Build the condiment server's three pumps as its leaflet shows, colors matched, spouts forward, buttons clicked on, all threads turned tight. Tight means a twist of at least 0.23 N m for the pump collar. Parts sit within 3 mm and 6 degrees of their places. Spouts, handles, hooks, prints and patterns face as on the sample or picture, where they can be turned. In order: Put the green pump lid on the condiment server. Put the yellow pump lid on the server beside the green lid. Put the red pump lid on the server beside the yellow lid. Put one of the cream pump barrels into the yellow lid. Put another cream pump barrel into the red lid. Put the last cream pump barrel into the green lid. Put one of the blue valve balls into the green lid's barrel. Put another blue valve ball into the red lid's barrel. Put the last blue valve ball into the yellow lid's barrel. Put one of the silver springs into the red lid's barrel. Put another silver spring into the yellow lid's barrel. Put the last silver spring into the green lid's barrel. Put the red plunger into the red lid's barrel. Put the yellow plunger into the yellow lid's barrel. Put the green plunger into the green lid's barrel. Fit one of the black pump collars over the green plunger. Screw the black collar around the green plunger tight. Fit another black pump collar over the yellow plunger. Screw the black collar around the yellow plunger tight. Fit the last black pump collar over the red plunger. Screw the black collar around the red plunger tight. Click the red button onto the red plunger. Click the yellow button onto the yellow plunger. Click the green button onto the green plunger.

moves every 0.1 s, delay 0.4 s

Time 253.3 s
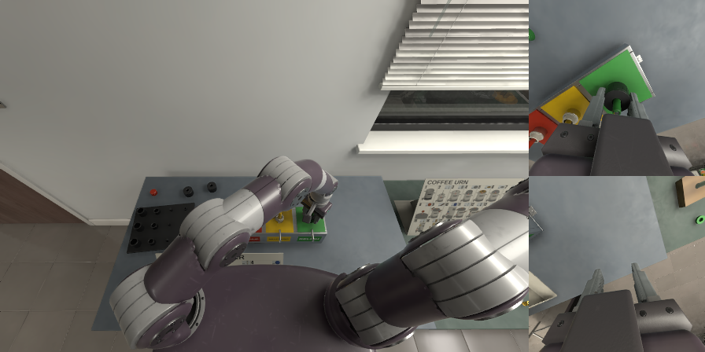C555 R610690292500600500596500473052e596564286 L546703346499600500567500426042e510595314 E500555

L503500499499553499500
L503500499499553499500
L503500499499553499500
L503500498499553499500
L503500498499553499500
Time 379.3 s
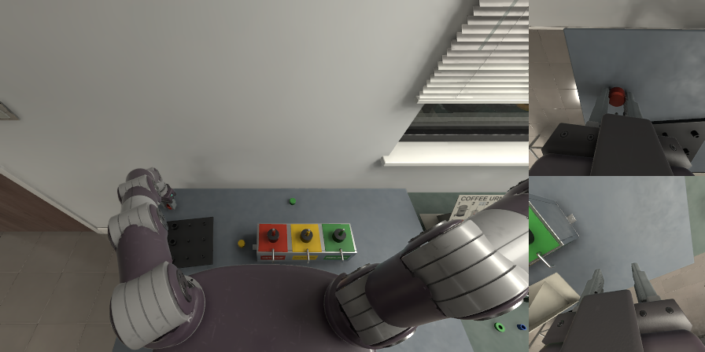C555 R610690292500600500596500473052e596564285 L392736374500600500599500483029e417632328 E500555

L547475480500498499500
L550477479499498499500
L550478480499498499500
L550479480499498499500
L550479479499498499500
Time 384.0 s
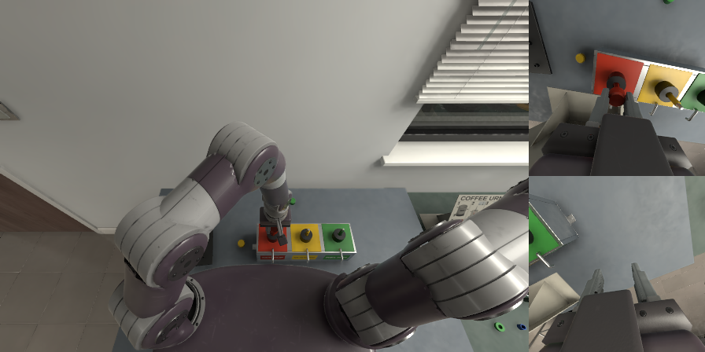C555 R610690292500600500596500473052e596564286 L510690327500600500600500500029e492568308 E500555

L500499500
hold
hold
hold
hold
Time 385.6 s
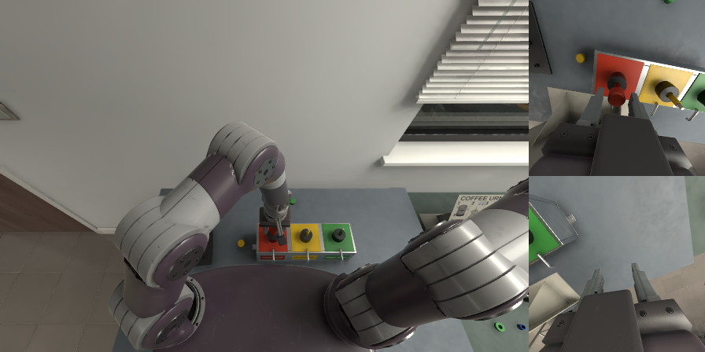C555 R609690292500600500596500473052e596564286 L509690327500600500600500500046e492568308 E500555

L465491504
L454502505
L450512505
L452524504
L459534503
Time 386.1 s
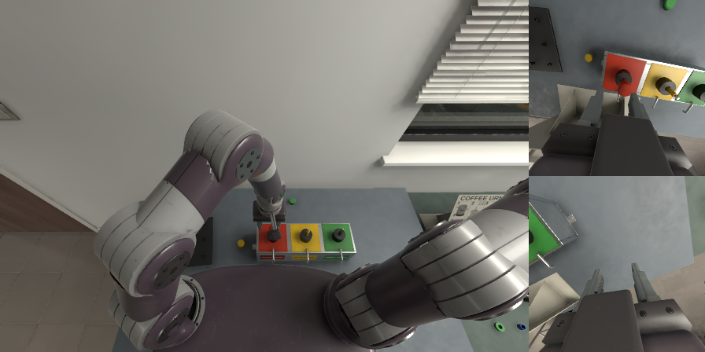C555 R609690292500600500596501473052e595564286 L503680328500600500600500500046e486560305 E500555

L471543502
L483549501
L491553500
L497553500
L499549499
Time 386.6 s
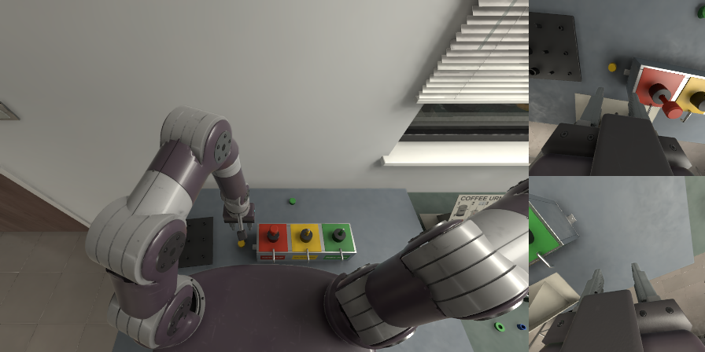C555 R610690292500600500596500473052e596564286 L482689330500600500600500500046e475564314 E500555

L499543498
L499530498
L499518499
L499508499
Le493505480
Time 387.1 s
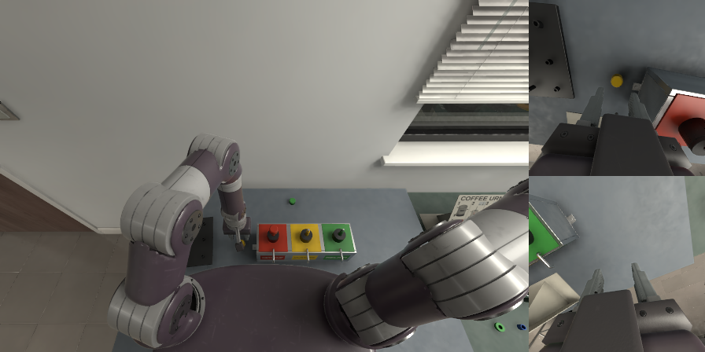C555 R610690292500600500596500473052e596564285 L477719331500600499600500500046e475590325 E500555

Le493502479
Le493502479
hold
hold
L500504499
L501510498
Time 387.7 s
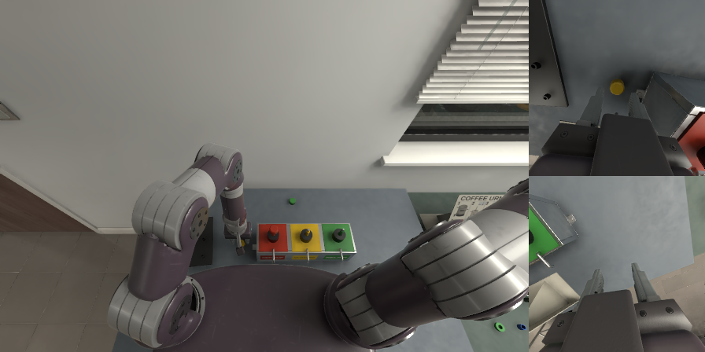C555 R610690292500600500596500473052e596564286 L477726330500600500600500500046e475599327 E500555

L500517498
L499521498
L499518499
L499512499
hold
L499501498
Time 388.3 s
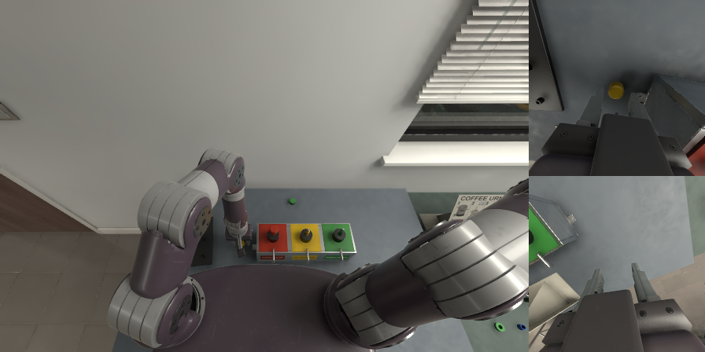C555 R610690292500600500596500473052e596564286 L477730330500600500600500500046e476603328 E500555

hold
L500499499500500499476
hold
hold
hold
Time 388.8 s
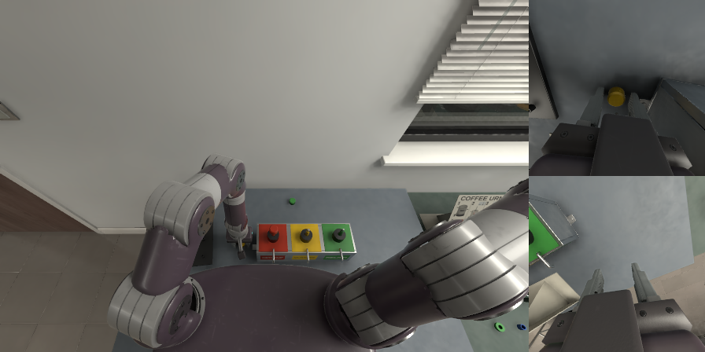C555 R610690292500600500596500473052e596564285 L477736330500600500600500500046e476609328 E500555

hold
L499500499
hold
hold
L499494499500500500504
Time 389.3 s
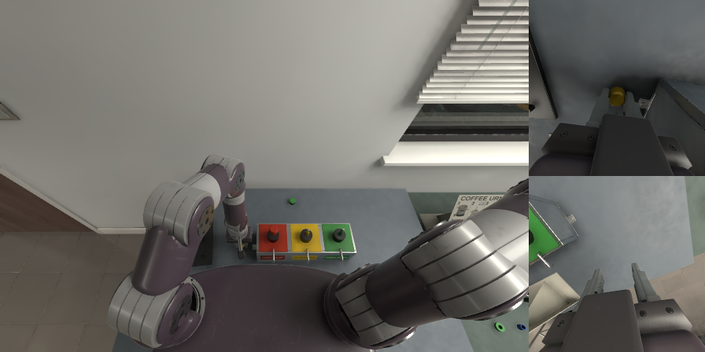C555 R610690292500600500596500473052e596564285 L477736330500600500600500500029e476609328 E500555

L499486499
L499474499
L499462500
L499452500
L499448499
L499446499
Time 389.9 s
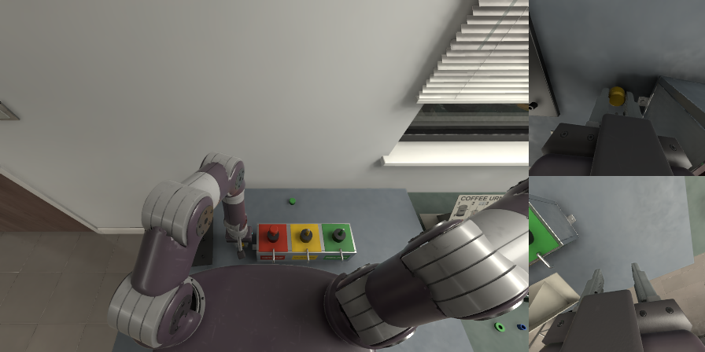C555 R610690292500600500596500473052e596564285 L477733330501600500600499500029e476606328 E500555

L500445499
L504446499
L510448499e501454474
L523455499499500500500e507464471
L535464498e515475473
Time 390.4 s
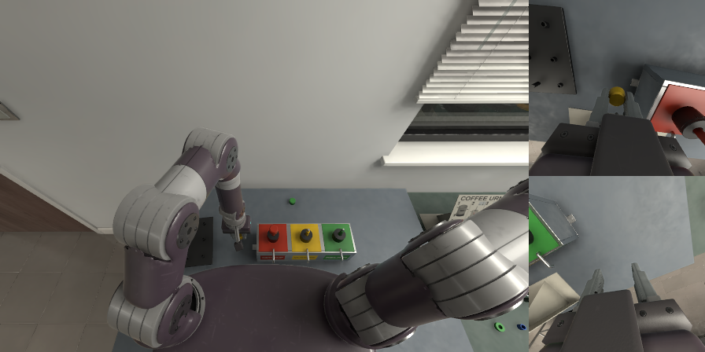C555 R610690292500600500596500473052e596564286 L477708330501600501600499500029e474581323 E500555

L546476499
L552487498
L554492499
L555494499
L555496498
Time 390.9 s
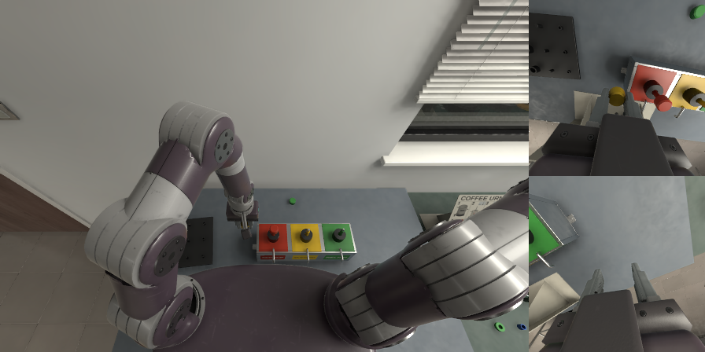C555 R610690292500600500596500473052e596564286 L485685330500600500600500500029e477559310 E500555

L554499498
L547505498
L539512498
L523515499
L509513500
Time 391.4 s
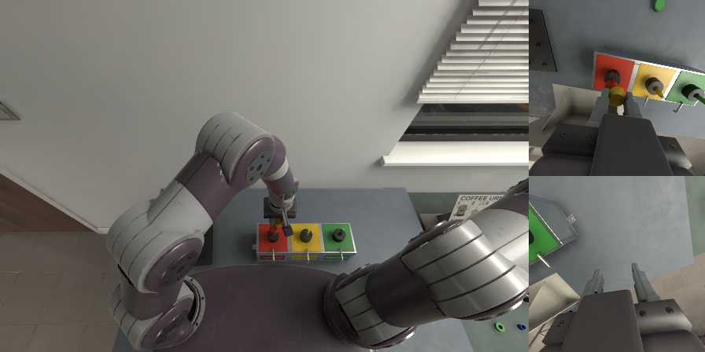C555 R610690292500600500596500473052e596564286 L515679329499600500600501500029e492561304 E500555

L502507500
hold
hold
hold
L503500498
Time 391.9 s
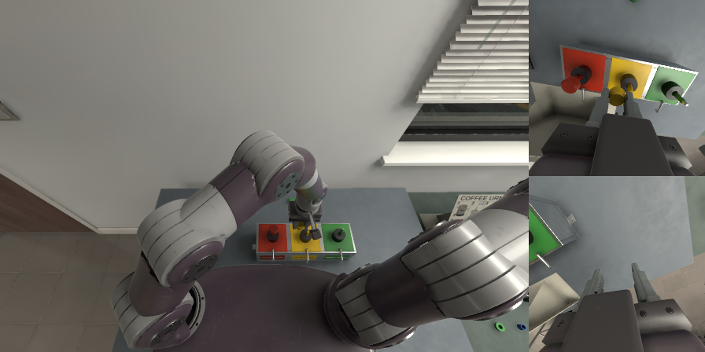C555 R609690292500600500596500473052e595564286 L532684329500600500600500500029e501569304 E500555

L507500497
L513500496
L517500495
L514501496
L508502497
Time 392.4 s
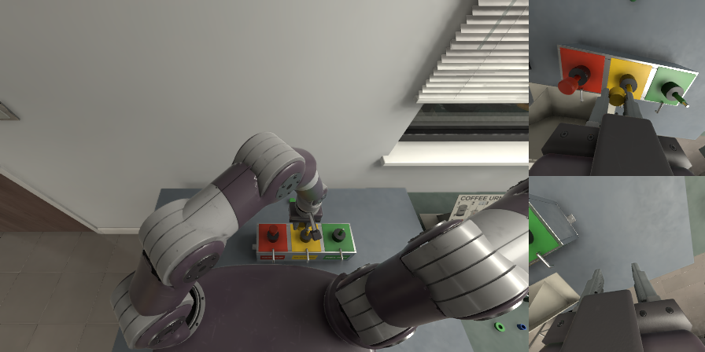C555 R609690292500600500596500473052e595564286 L532685329500600500600500500029e502570304 E500555

L503501498
L500500499
hold
hold
hold
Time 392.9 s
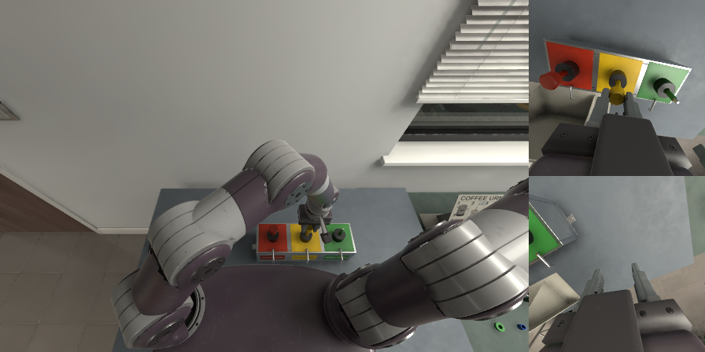C555 R609690292500600500596500473052e595564286 L539686327500600500600500500029e506572303 E500555

L499501499
L499504499
L499505499501500500500
L499507500
L499509500
L499509500
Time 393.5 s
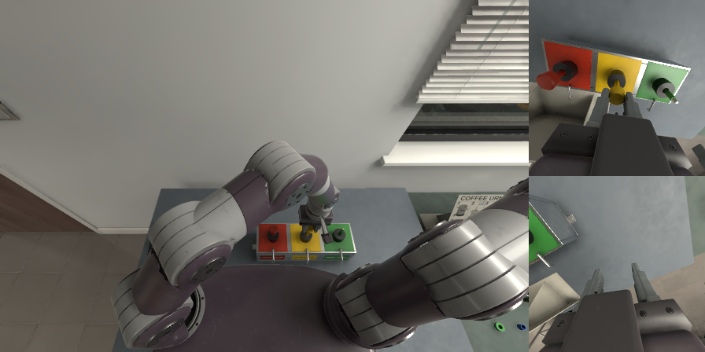C555 R609690292500600500596500473052e595564286 L540686327500600500600500500029e506573303 E500555

L499505500
L499507499
L499510499
L499512499
L499499500
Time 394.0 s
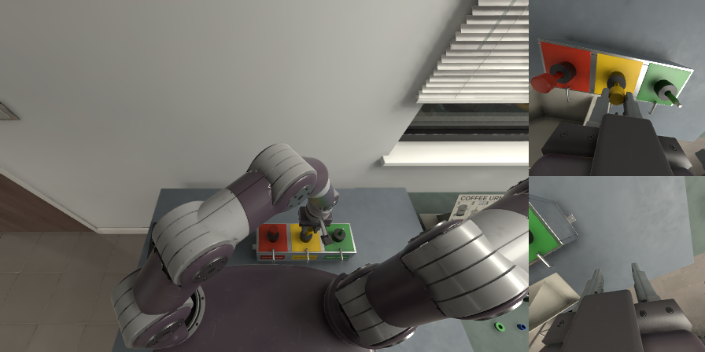C555 R609690292500600500596500473052e595564286 L540689327500600500600500500029e507575303 E500555

hold
hold
hold
hold
hold
